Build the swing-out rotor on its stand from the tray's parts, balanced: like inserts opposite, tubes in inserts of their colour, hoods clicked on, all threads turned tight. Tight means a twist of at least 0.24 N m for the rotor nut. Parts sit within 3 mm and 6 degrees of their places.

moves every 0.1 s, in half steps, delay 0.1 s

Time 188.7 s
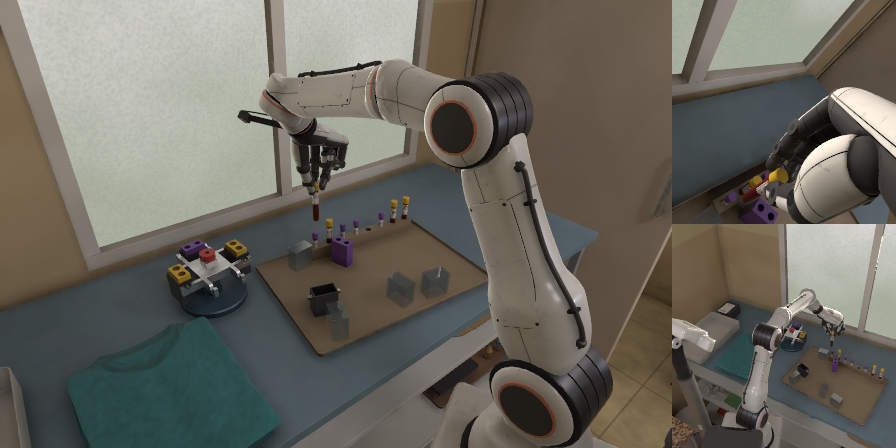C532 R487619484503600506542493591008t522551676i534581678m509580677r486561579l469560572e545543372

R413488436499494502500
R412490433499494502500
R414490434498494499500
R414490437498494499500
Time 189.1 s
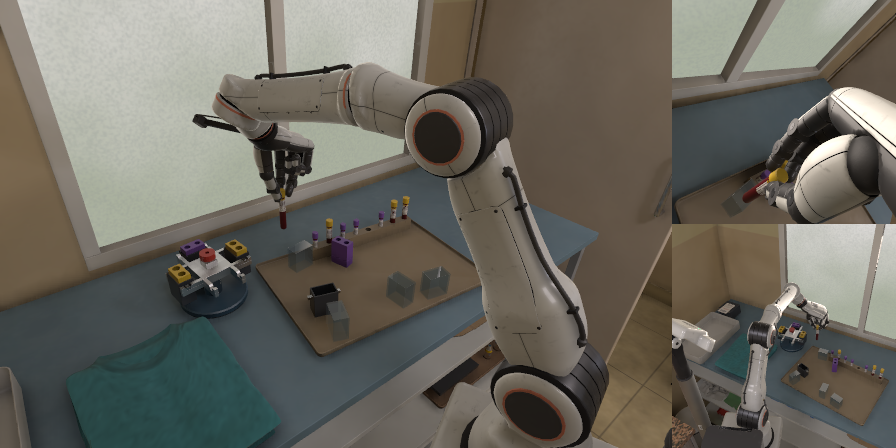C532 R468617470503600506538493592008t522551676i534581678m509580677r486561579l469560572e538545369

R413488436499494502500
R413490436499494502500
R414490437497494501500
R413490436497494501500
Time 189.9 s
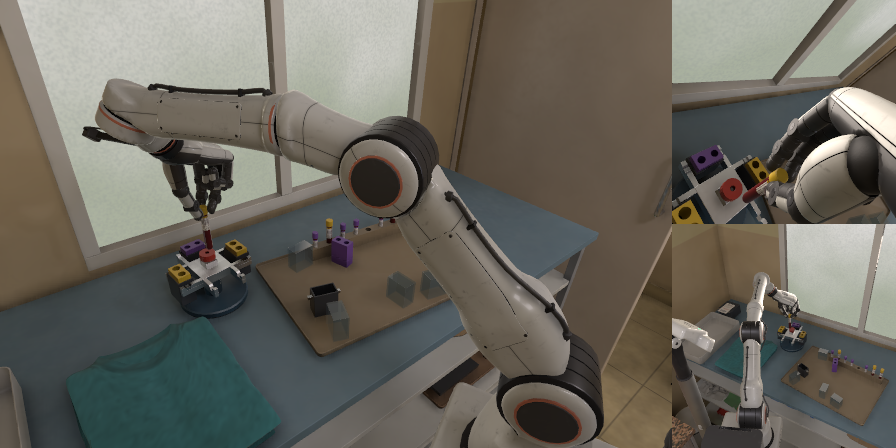C532 R432614444503600506531494595008t522551676i534581678m509580677r486561579l469560572e519556365

R449528461500496500500
R476530482
R495520497
Rt500510497m500495498
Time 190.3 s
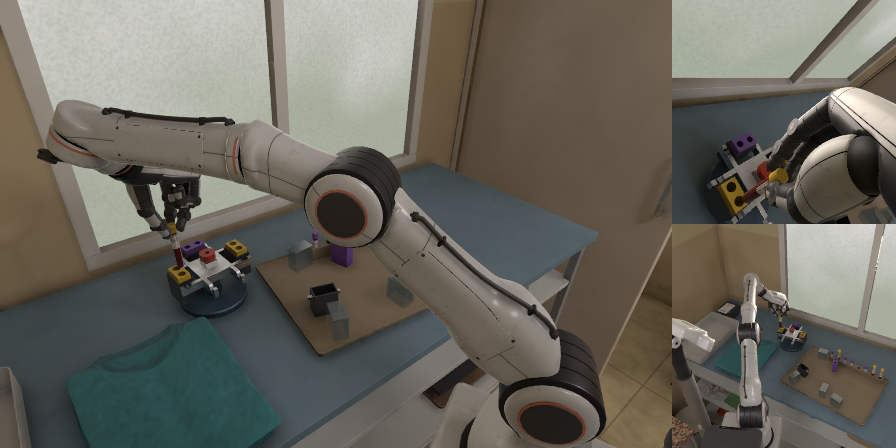C532 R420620435503600506529493596008t522551676i534581678m509580677r486561579l469560572e511564363

Rt500508498i498496498m500496498
hold
R503498499499500502500i499496499
Rm500496499
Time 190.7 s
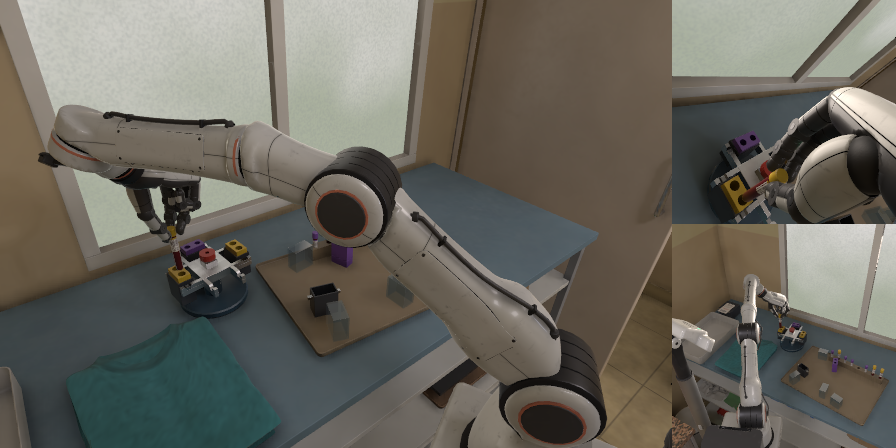C532 R420621435503600506529494596009t522550676i533581677m509580677r486561579l469560572e511564363

R504500500
R504506500
R503508499
R503504499
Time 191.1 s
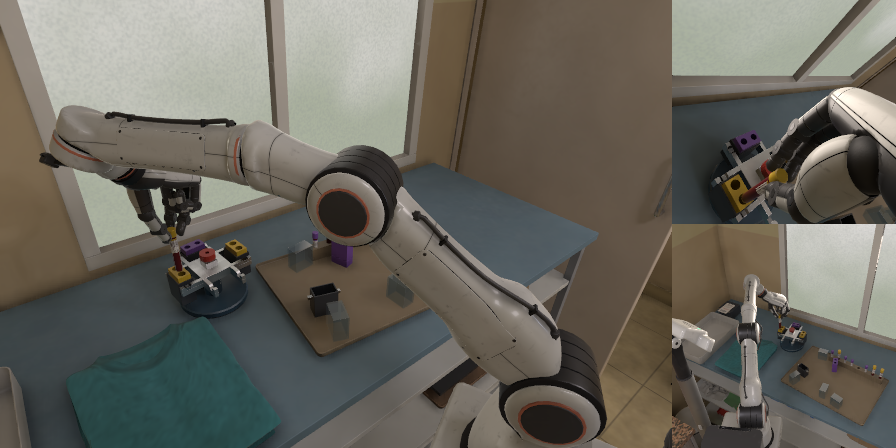C532 R420622435502600505529494596009t522550676i534581678m509580678r486561579l469560572e511563363

hold
R503498499
hold
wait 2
R506498501
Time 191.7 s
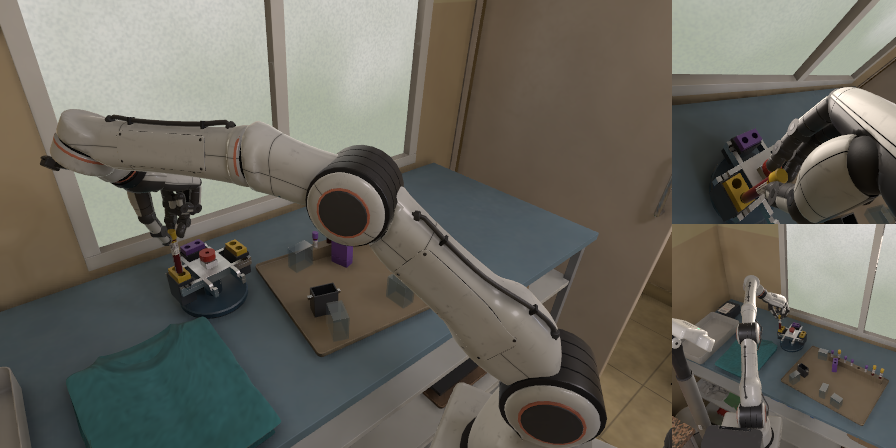C532 R420623435502600505529494596009t522550676i534581678m509580678r486561579l469560572e512563363

hold
R503498502
hold
hold
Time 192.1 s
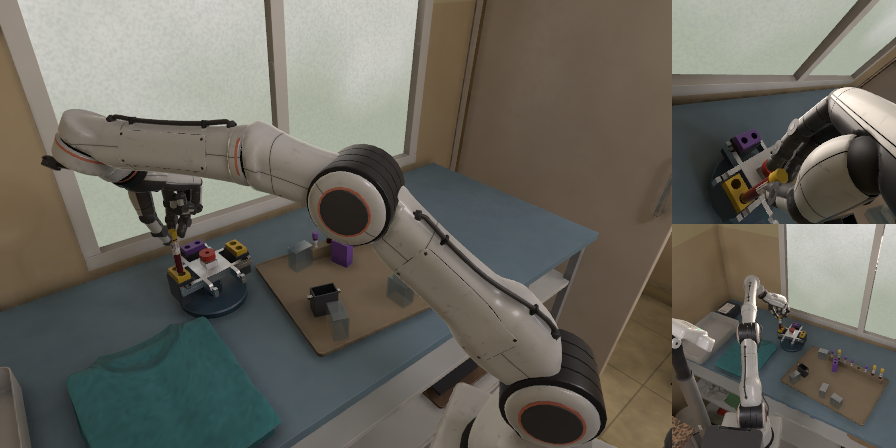C532 R420623435502600505529494596009t522550676i534581678m509580678r486561579l469560572e512563363

hold
R506500499501500498500
R506502499504500498500
R504506498
R503508499
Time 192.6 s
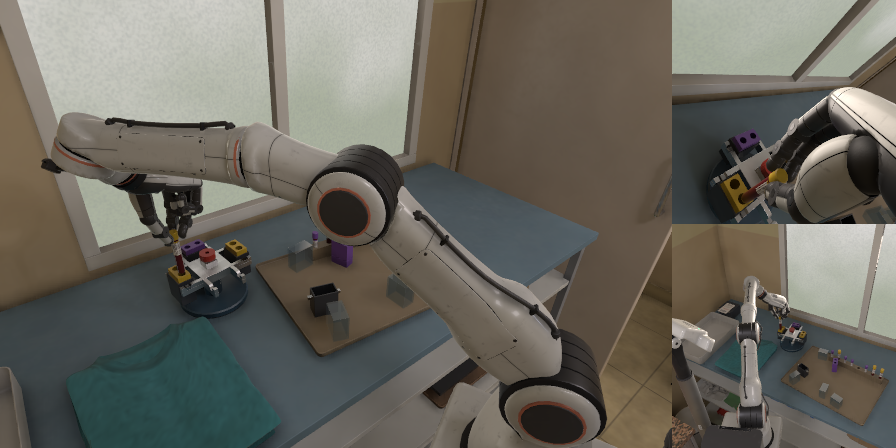C532 R420624435503600507528492596009t522550676i534581678m509580678r486561579l469560572e512563363

R503508499
R503508499
hold
hold
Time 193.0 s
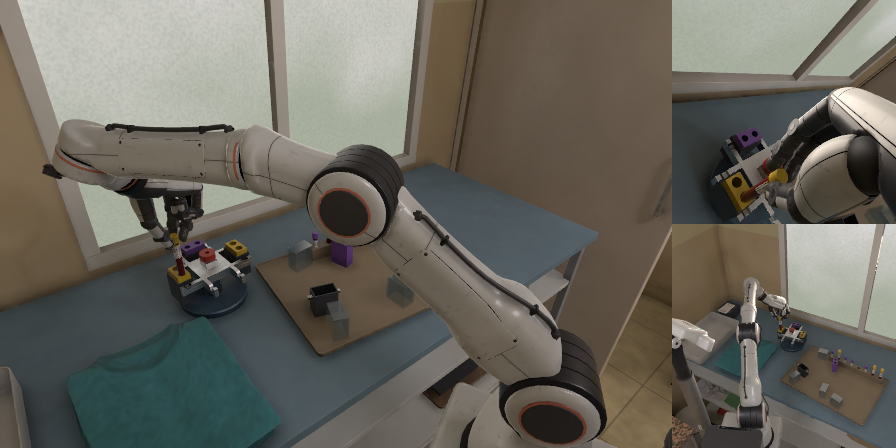C532 R420625435503600507529492596009t522550676i534581678m509580678r486561579l469560572e512563363

hold
R502504501
R502514501
R503530499
R503540499
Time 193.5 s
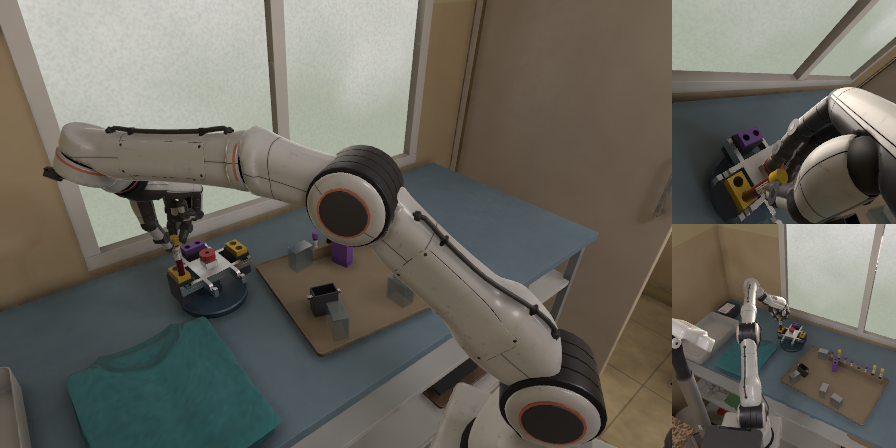C532 R420627435503600507528492596009t522550676i534581678m509580678r486561579l469560572e511563363

R503544499
R503542499
R503532499
R502520501t500507498i499496499m500496498
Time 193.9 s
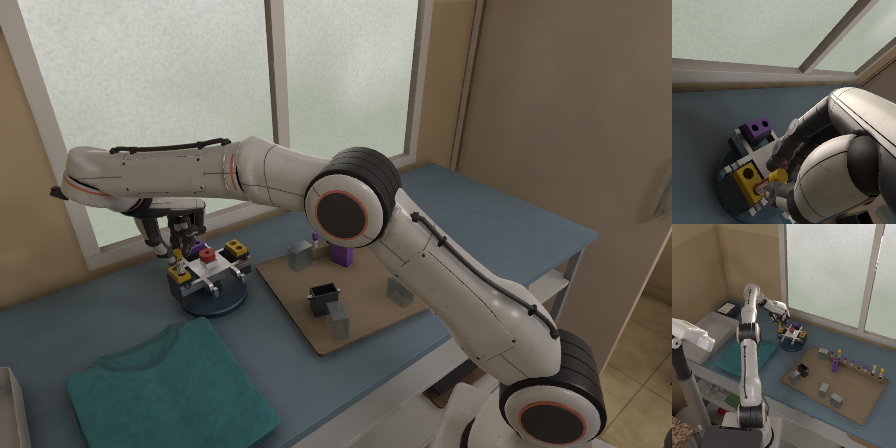C532 R420637435503600507529492596009t522550676i534581678m509580678r486561579l469560572e511564363

R503508502t500502500i500499500m500499500
Rt500499500i500501500m500501500
R503498499t500499500i500502500m500502500
Rt500498500i500502500m500502500
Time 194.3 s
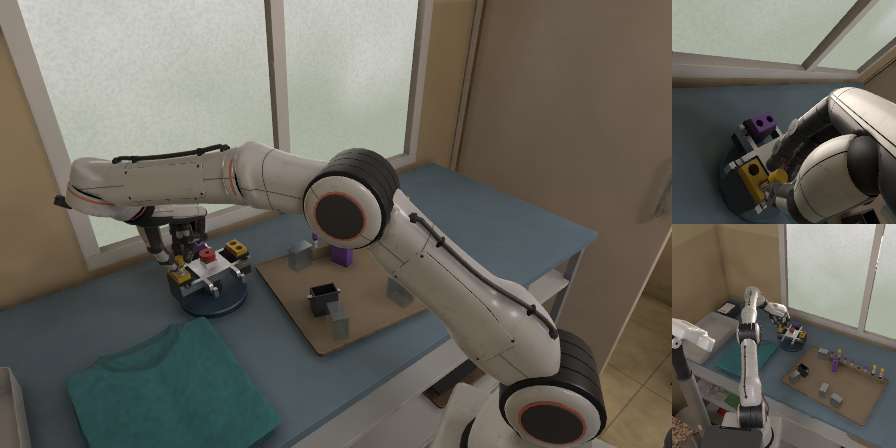C532 R420639435503600507529492596011t522549677i534582678m509581678r486561579l469560572e511564363

Rt500498500i500503500m500503500
Rt500495500i500506500m500507500r500499502l500499502
Rt500496500i500505500l500500504
Rt500498500r500497509l500498505
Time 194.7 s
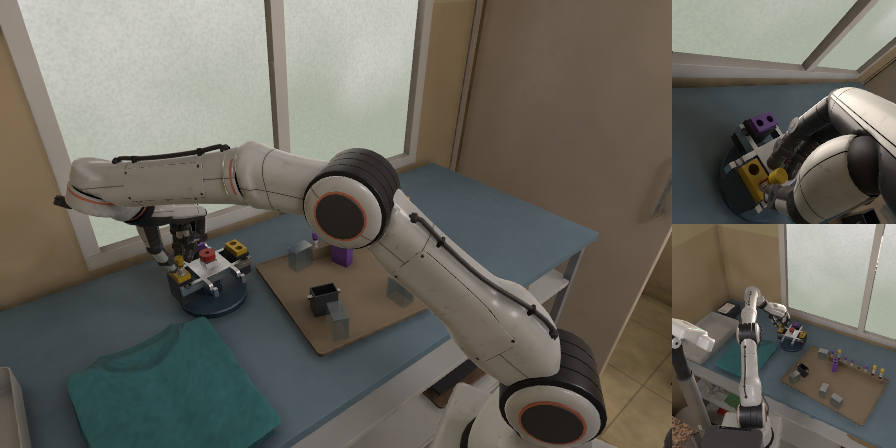C532 R420640435503600507529492596020t522545677i534587678m509586678r486561580l468559573e511564363

Rm500501500r500498505l501497508
Rr500498509l501498505
Rr500499507l501500504
Rl501500502
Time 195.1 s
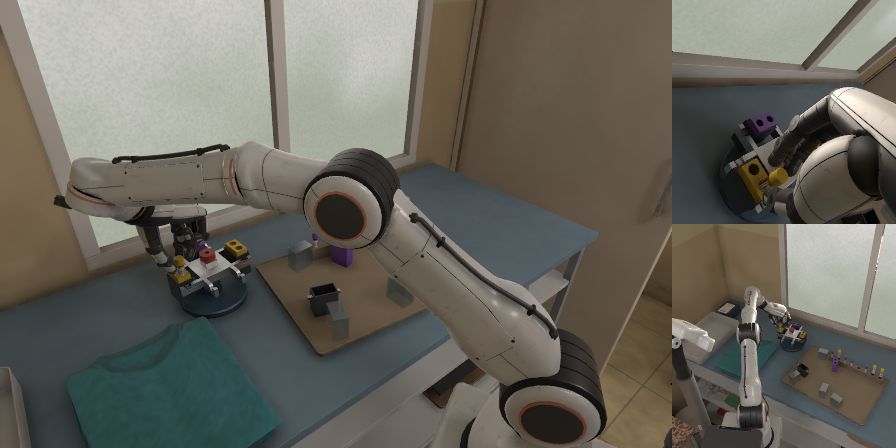C532 R420640435503600507529492596023t521544677i534589678m509589678r486558587l469556581e511564363

Rl500500502
Rr500500501l500499502
R503494499
R504482500l501499501
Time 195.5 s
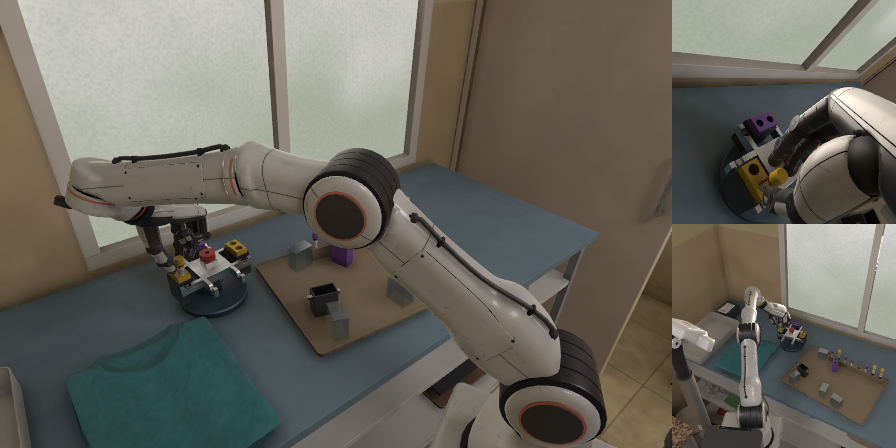C532 R420639435503600507529492596023t521544677i534589678m509589678r486557593l469556583e511564363

R508466505l501499501
R524446518
R545438533t500498500i500502500m500502500
R568448550
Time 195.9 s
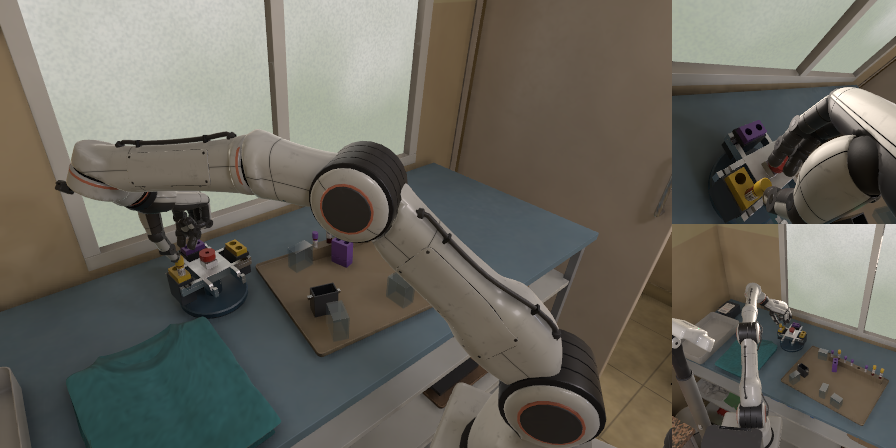C532 R425629439503600507528492596024t521544677i534589678m509589678r486557593l470555585e515560364

R582470561499498502500
R587492564
R589502565
R589510565
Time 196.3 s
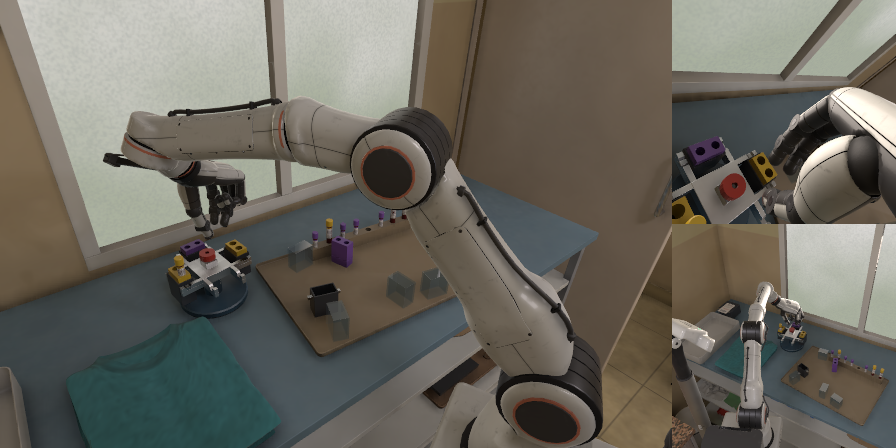C532 R440626450502600507527493596027t521542677i534591678m509591678r486557593l470555585e525552366

R589512565500500500500
R587514561
R587514564
R587514564
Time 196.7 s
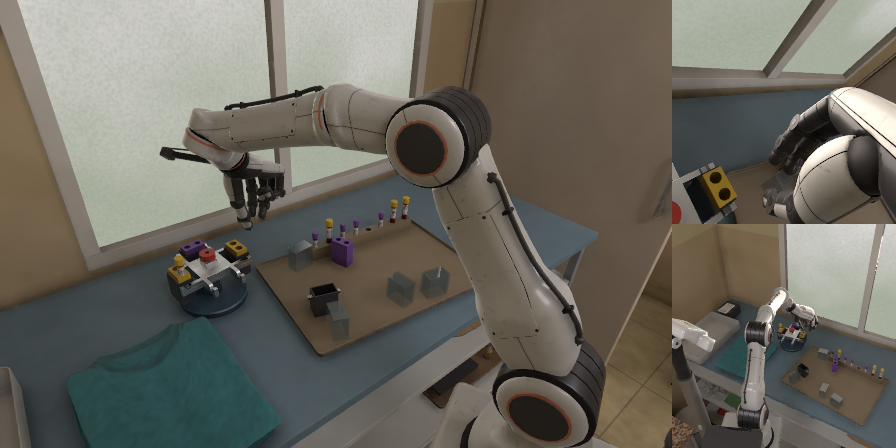C532 R459629465502600506527494596027t521542677i534591678m509591678r486557593l470555585e535546368

R587514564500498500500
R588514562
R587514564
R587516564
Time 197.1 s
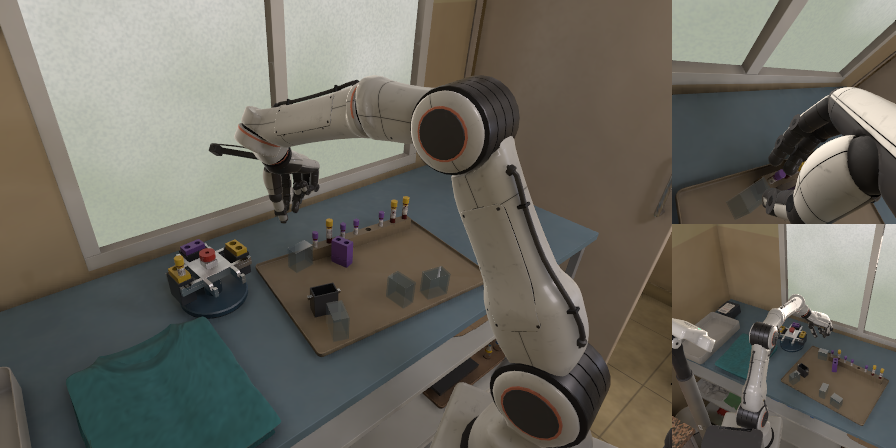C532 R480633481502600505526495596027t521542677i534591678m509591678r486557593l470555585e545544373

R586518563
R581518560502500501500
R577522555
R554524538
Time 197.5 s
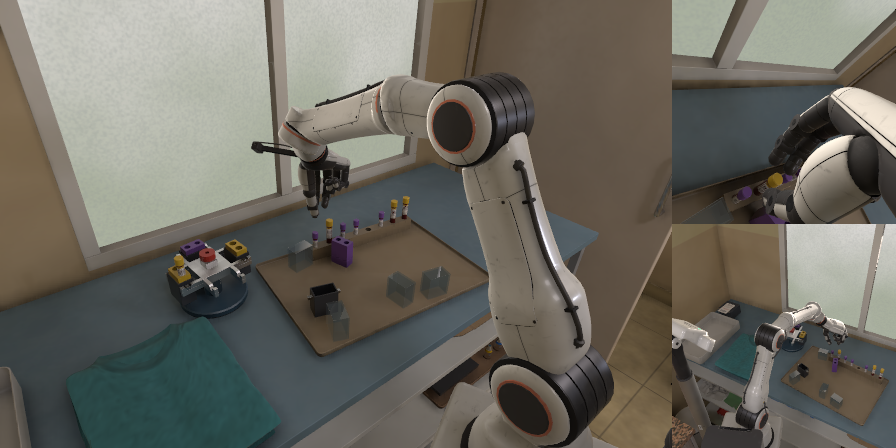C532 R497638494501600505526495597027t521542677i534591678m509591678r486557593l470555585e550544377

R531520522503500499500
R512510507
hold
hold
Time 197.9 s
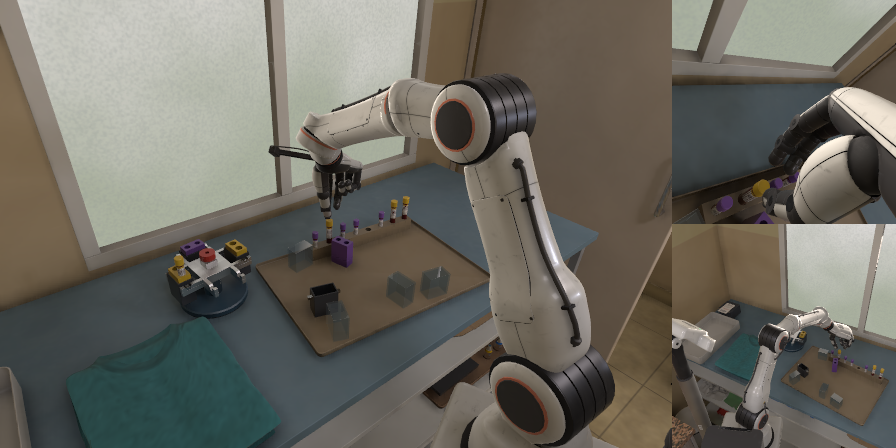C532 R501641498501600505525494597027t521542677i534591678m509591678r486557593l470555585e550544379

R499498497
hold
hold
R499498497
hold
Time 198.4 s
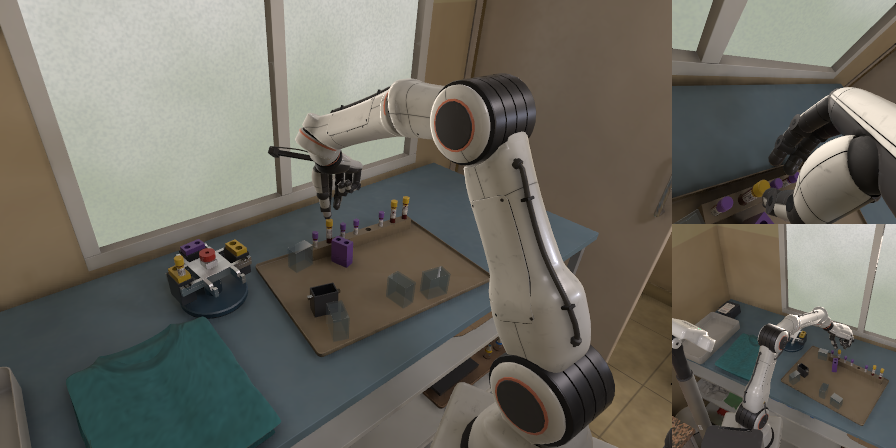C532 R501641497502600506526494596027t521542677i534591678m509591678r486557593l470555585e550544379

hold
R502498497
hold
hold
R501506498
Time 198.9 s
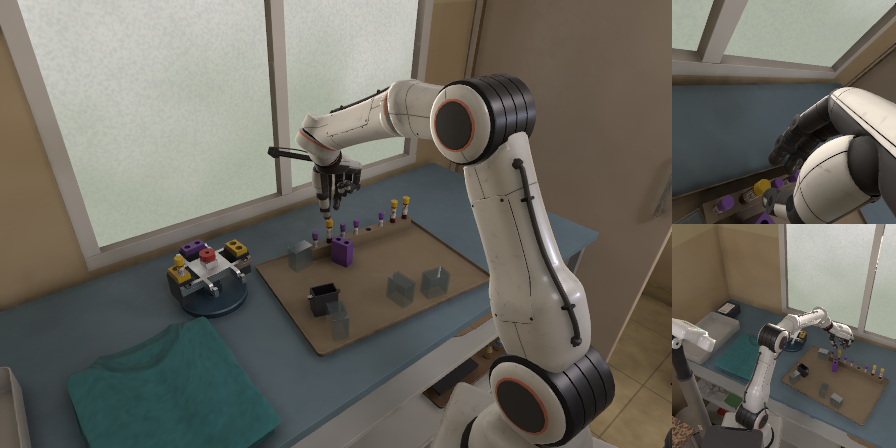C532 R501641497502600506526494596027t521542677i534591678m509591678r486557593l470555585e550544379

R501518498
R499534497
R499542497
R502538497
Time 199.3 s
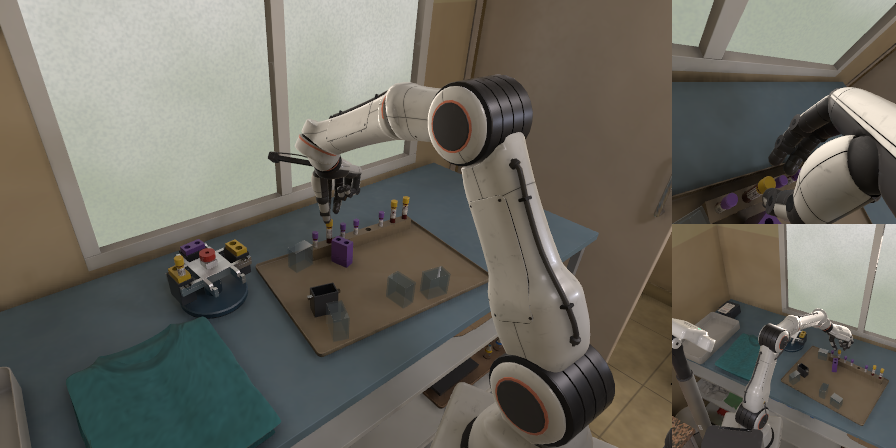C532 R501646497502600506526494596027t521542677i534591678m509591678r486557593l470555585e549545380

R502524497
R501508498
R501500498
hold
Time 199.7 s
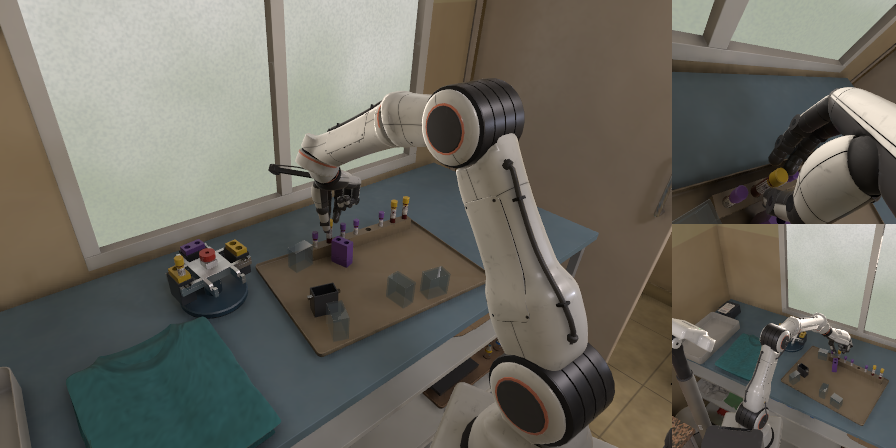C532 R501652497502600506526494596027t521542677i534591678m509591678r486557593l470555585e548547382

Rt500504500i500496500m500497500
Rt500506500i500494500m500494500
Ri500494500
Rt500505500i500494500m500494500
Rt500505500i500494500m500494500
